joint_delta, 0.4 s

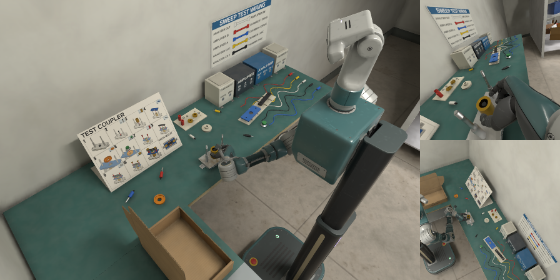R joints 25 -3 -74 76 -37 -110 172, 488 66 65, 83 0 -56, 0 -100 0, 29, tips 15 16 124, 15 77 125, 7 43 74, -10 40 66, -22 39 60. Torso joints 806. Base. Camera -156 728 1113, 50 -48 -72, -69 -72 0

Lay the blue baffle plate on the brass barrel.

R412613552727457537320501t500499500i500500500m500500500r500500499l500500500 B500500500
